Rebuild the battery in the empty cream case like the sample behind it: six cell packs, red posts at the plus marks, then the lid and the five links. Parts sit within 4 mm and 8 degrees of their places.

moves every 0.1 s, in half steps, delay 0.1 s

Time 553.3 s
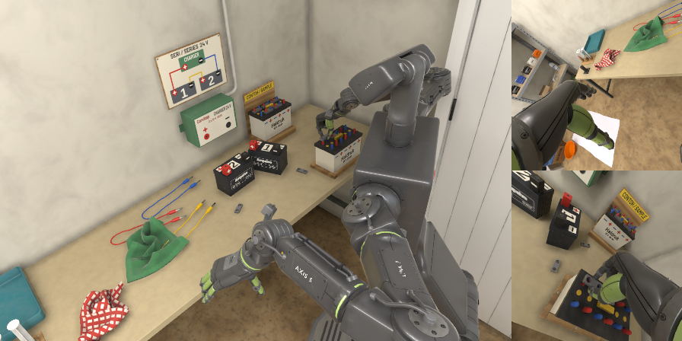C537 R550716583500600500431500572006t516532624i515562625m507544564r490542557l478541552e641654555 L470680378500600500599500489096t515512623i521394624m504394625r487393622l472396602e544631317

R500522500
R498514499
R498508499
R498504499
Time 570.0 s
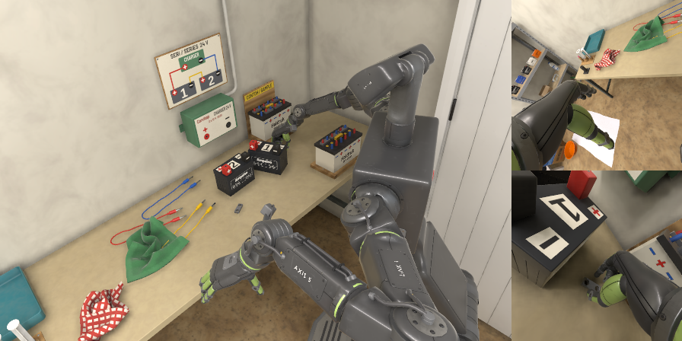C537 R503750615500600500404500529015t515526625i515569625m507543574r490540566l478539560e582668571 L469680378500600500599500489096t515512623i521394624m504394625r487393622l472396602e544631317

R500512497t500505500i500495500
Rt500505500i500495500
Rt500506499i501495500
Rt501507499i501495500
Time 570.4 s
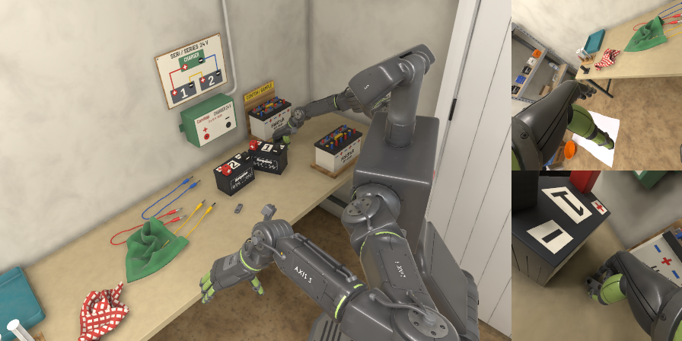C537 R504752615499600500404499529009t515529625i515563626m507543574r490540566l478539560e581670571 L469680378500600500599500489096t515512623i521394624m504394625r487393622l472396602e544631317

R500506500t500507499i500499500
Rt500505499i500496499
Rt501509497i501493497m500500497r500500497l501501498
hold
Rt501510498i501492498m500500497r500500497l501501497
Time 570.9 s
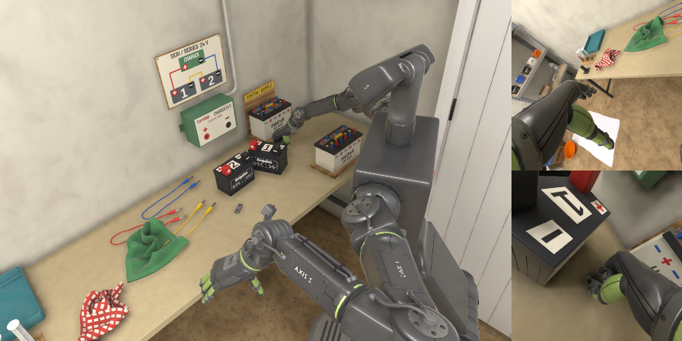C537 R503752615499600500404499529006t515531625i516561625m507544572r490540564l479539558e581670571 L469680378500600500599500489096t515512623i521394624m504394625r487393622l472396602e544631317

Rm500500497r500500497
Rm500500497l500500498
Rm500500497r500500497l500500498
hold
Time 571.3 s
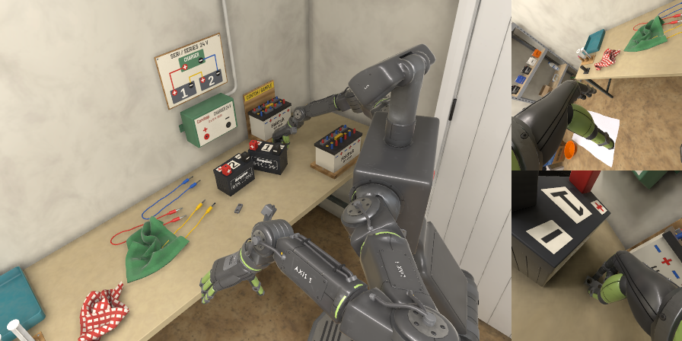C537 R503752615499600500404499529006t515531625i515561626m507544568r490540560l479540555e581670571 L469680378500600500599500489096t515512623i521394624m504394625r487393622l472396602e544631317

R501504498m500500497r500501498l500501498
R501494498
R501480498
R500454500m500501499r500501499l500501499
R502428501
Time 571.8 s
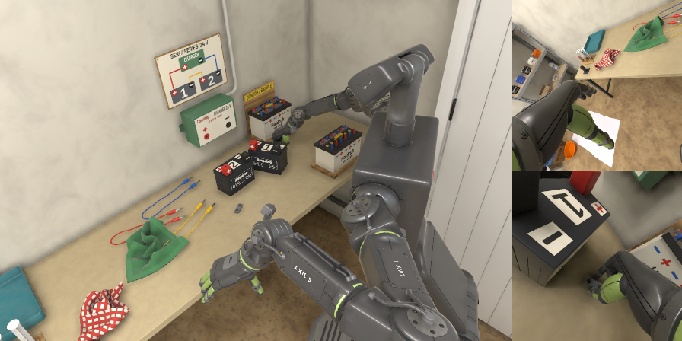C537 R503751615500600500404500529006t515532625i515561626m507544565r490541558l478541553e582669571 L469680378500600500599500489096t515512623i521394624m504394625r487393622l472396602e544631317

R501404498
R502388497e529444512
R505382496
R510384493500502500500
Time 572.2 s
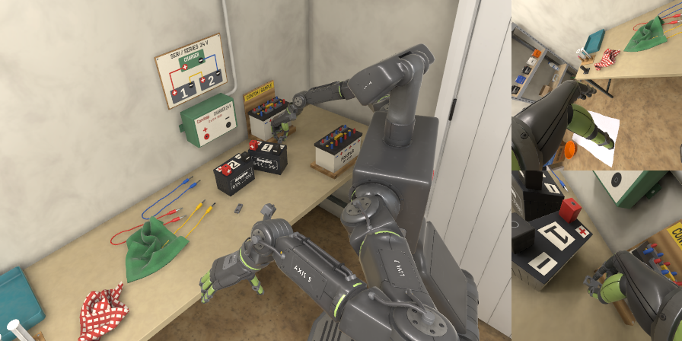C537 R503732615499600500404499529006t515532625i515561626m507545565r490542558l478542552e588659573 L469680378500600500599500489096t515512623i521394624m504394625r487393622l472396602e544631317

R526404482498506499500
R543424472498512499500
R564450461500518500500
R583472449500522500500
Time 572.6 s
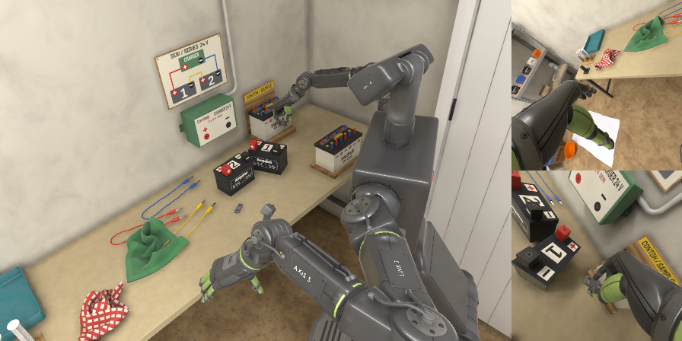C537 R509712612500600500406500534006t515532625i515561626m507545565r490542558l478542552e599651573 L469680378500600500599500489096t515512623i521394624m504394625r487393622l472396602e544631317

R597490440500524500500
R605500433498526499500
R607506430498528499500e608508449
R606506432498528499500e601512441
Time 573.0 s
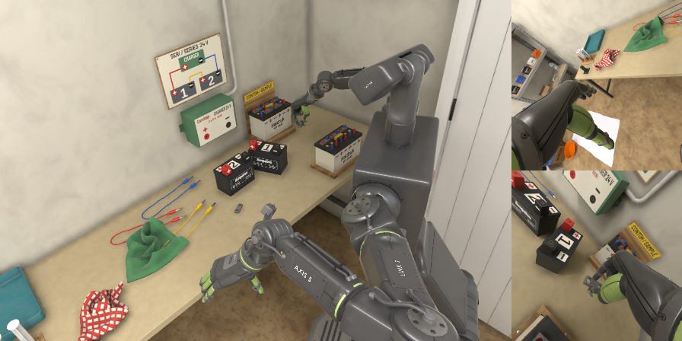C537 R529708600500600501413499550006t515532625i515561626m507545565r490542558l478542552e623651567 L469680378500600500599500489096t515512623i521394624m504394625r487393622l472396602e544631317

R603506435497528500500
R597506437497526500500
R583506445498522499500
R565504456498516499500e556504442
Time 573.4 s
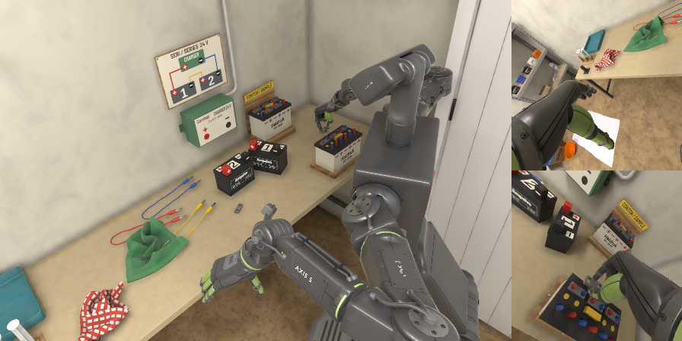C537 R552710586499600500426499567006t515532625i515561626m507545565r490542558l478542552e644653553 L470680378500600500599500489096t515512623i521394624m504394625r487393622l472396602e544631317

R544502471498512499500e537506458
R525502484498508499500e522506474
R510502493e508502489
hold
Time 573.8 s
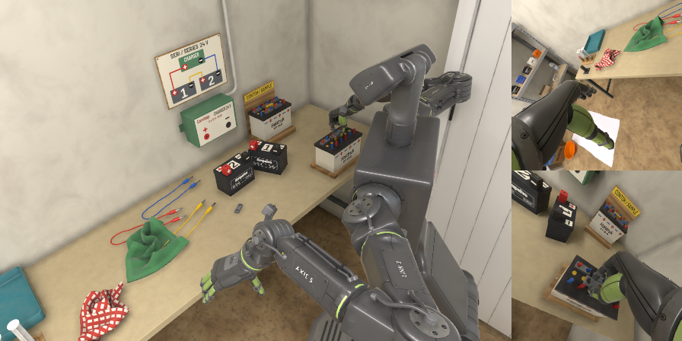C537 R562711579499600500433499574006t515532625i515561626m507545565r490542558l478542552e653654543 L470680378500600500599500489096t515512623i521394624m504394625r487393622l472396602e544631317

hold
hold
hold
hold
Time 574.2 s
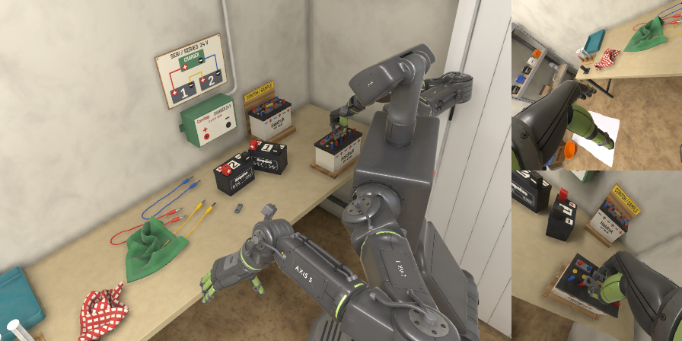C537 R563711579499600500433500574006t515532625i515561626m507545565r490542558l478542552e653654543 L470680378500600500599500489096t515512623i521394624m504394625r487393622l472396602e544631317

R498500503
hold
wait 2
R497504500
R498510499
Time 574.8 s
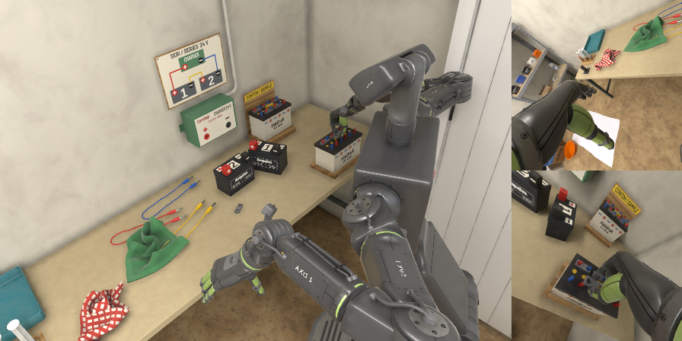C537 R563711579499600500433500574006t515532625i515561626m507545565r490542558l478542552e653654543 L470680378500600500599500489096t515512623i521394624m504394625r487393622l472396602e544631317

R498518499
R498522499
R497524500
R499522502
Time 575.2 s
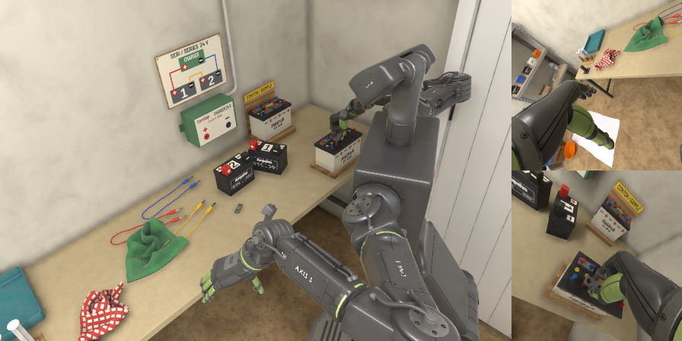C537 R563715579500600500433500574006t515532625i515561626m507545565r490542558l478542552e653654543 L470680378500600500599500489096t515512623i521394624m504394625r487393622l472396602e544631317

R499522502
R498520499
R497514500
R497508500
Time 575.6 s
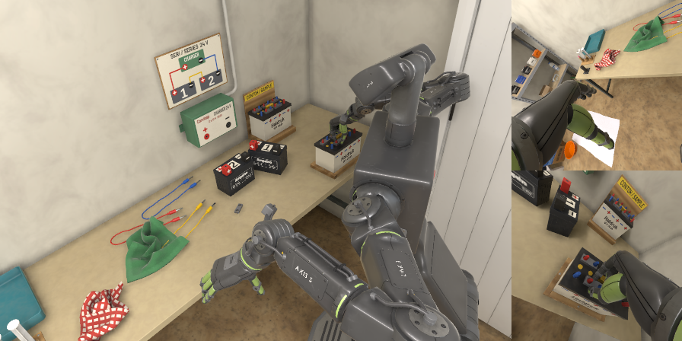C537 R563720579500600500433500574006t515532625i515561626m507545565r490542558l478542552e652654544 L470680378500600500599500489096t515512623i521394624m504394625r487393622l472396602e544631317

R497504500
hold
hold
Rt500504499i501496499
R498498499t500499500i500499500
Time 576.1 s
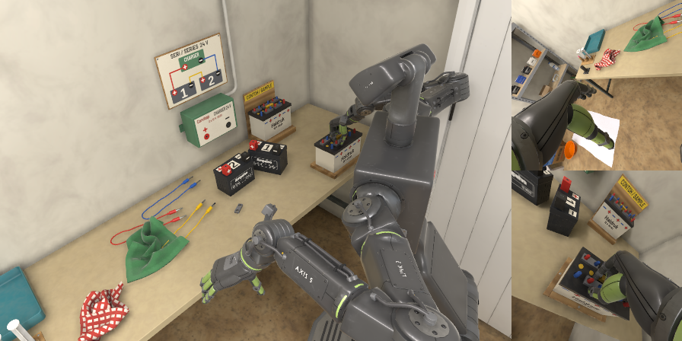C537 R563721579499600500433500574007t515532625i515561626m507545565r490542558l478542552e652654545 L470680378500600500599500489096t515512623i521394624m504394625r487393622l472396602e544631317

Rt500498500i500502500
R499496502t500496500i499504500
R499490502t500491499i499510499m500500502r500500502l500500501
R497484500t501486499i500515499m500499505r500499504l500498503
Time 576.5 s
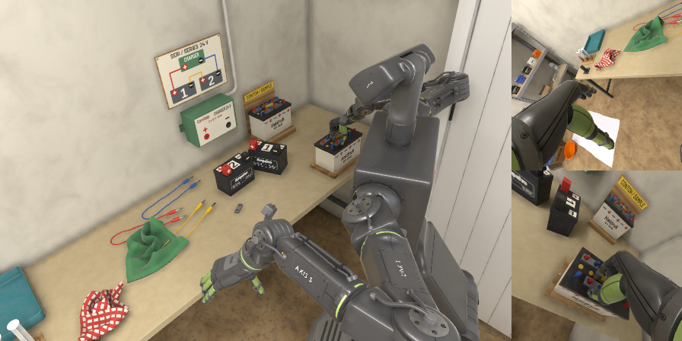C537 R563720579499600500433500574012t515528625i515564626m507545565r490542558l478542552e652654545 L470680378500600500599500489096t515512623i521394624m504394625r487393622l472396602e544631317

R498474499t500490500i500511500m499500504l500499503
R496464499t500495500m499500506r500500504l501498503e504502495
R486456499m500499505l501499504
R470452497500498500500m500499504r500500502l501499503
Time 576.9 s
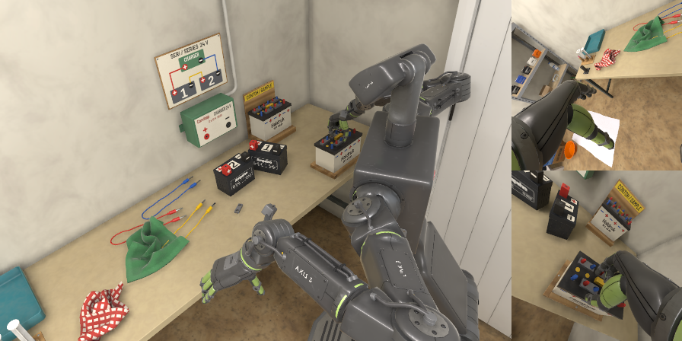C537 R562714579499600500433500574029t515516625i515577626m506544571r490541563l478540556e653654544 L470680378500600500599500489096t515512623i521394624m504394625r487393622l472396602e544631317

R446460492500494500500r500500502
R424472485500490500500l500500501
R402484477501488498500r500499501
R388492469501486498500r500499501
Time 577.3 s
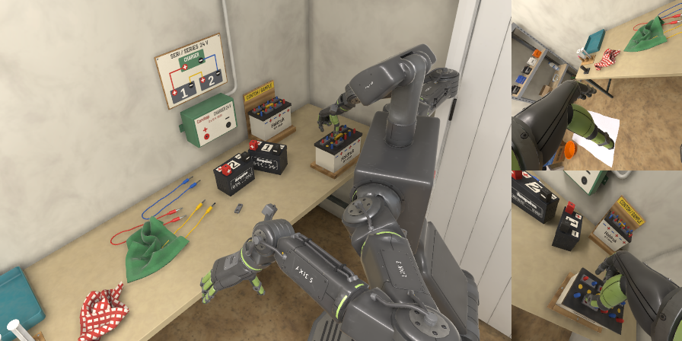C537 R550707576500600500429500571029t515516625i515577626m506543574r490541565l479539559e646653552 L470680378500600500599500489096t515512623i521394624m504394625r487393622l472396602e544631317

R381498459500486500500
R383500450500486500500
R387498441500484500500
R389498435500484500500
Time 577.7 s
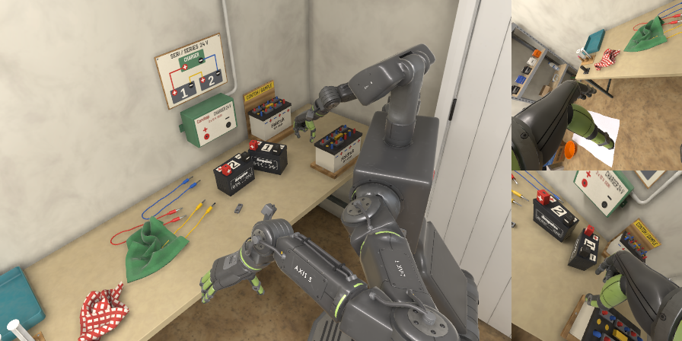C537 R525706567500600500422500563029t515516625i515577626m506543574r490540566l479539559e622651567 L469680378500600500599500489096t515512623i521394624m504394625r487393622l472396602e544631317

R389498432499484502500e370488528 Le500500500
R389500432500484503500
R390498433502484501500
R390500433500484500500
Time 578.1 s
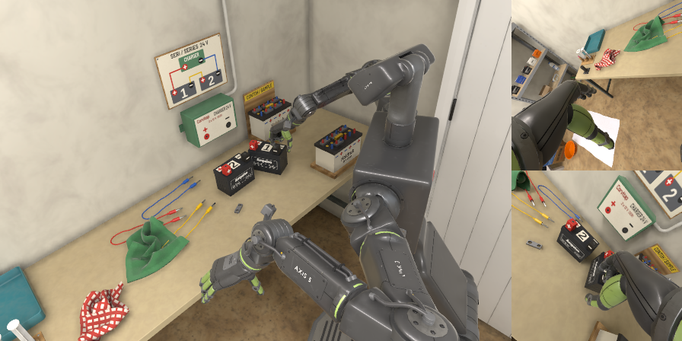C537 R500706552500600500415500553029t515516625i515577626m506543574r490540566l479539559e594649574 L469680378500600500599500489096t515512623i521394624m504394625r487393622l472396602e544631317

R390498433500484500500e374492481
R391498431499484502500e382492471 Le500500500
R395500434500484503500e390496463
R399508437502486501500
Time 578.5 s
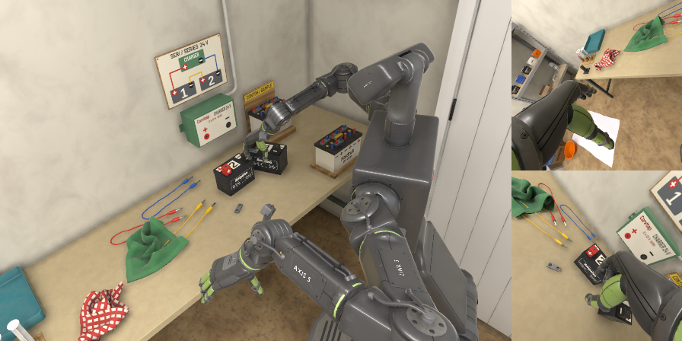C537 R476707538501600500409501542029t515516625i515577626m506543574r490540566l479539559e566648570 L469680378500600500599500489096t515512623i521394624m504394625r487393622l472396602e544630317

R413516445500488503500
R432538457499490502500
R454560471499492502500
R473580482499494502500e466540475
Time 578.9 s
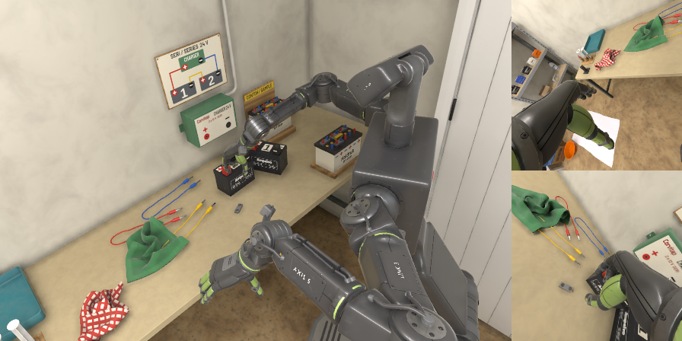C537 R458712526501600500406501534029t515516625i515577626m506543574r490540566l479539559e547651561 L469680378500600500599500489096t515512623i521394624m504394625r487393622l472396602e544631317

R489596494e483548482
R500600500e491554486
R504592501e492546487
R506574502502500501500e494540488
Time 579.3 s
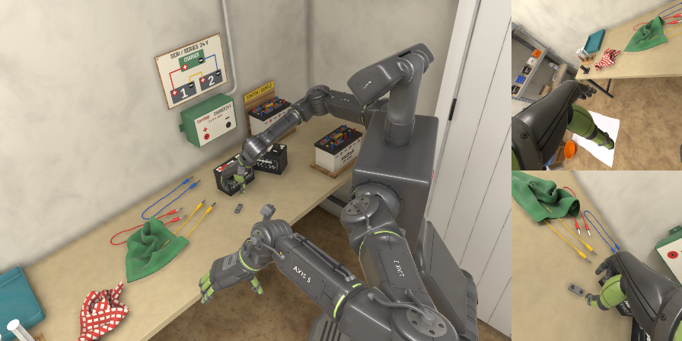C537 R455733525501600499405501532029t515516625i515577626m506543574r490540566l479539559e542661556 L469680378500600500599500489096t515512623i521394624m504394625r487393622l472396602e544630317

R504546501
R503528500
R502512501
R503504502
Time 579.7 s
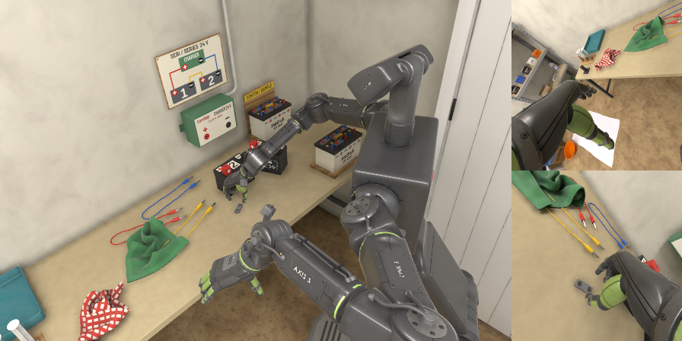C537 R456743524500600500405500532029t515516625i515577626m506543574r490540566l479539559e541667554 L469680378500600500599500489096t515512623i521394624m504394625r487393622l472396602e544631317

hold
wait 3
R503496502
R506496502
R504496501
